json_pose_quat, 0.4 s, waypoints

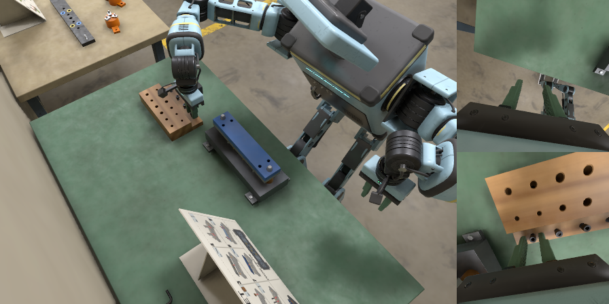R 481 -307 42, 0 0 -100, -10 -99 0, 24. L 371 333 173, 0 1 -100, 0 -100 -1, 42. Base. Camera 916 437 1028, -35 -44 -82, -76 65 -3
{"right": {"position": [0.481, -0.307, 0.042], "rotation": [0.001, -0.999, 0.051, 0.002], "gripper": 0.024}, "left": {"position": [0.371, 0.333, 0.173], "rotation": [0.005, -1.000, 0.002, -0.002], "gripper": 0.042}, "base": [0.000, 0.000, 0.000]}

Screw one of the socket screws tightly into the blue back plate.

{"right": {"position": [0.483, -0.307, 0.042]}}
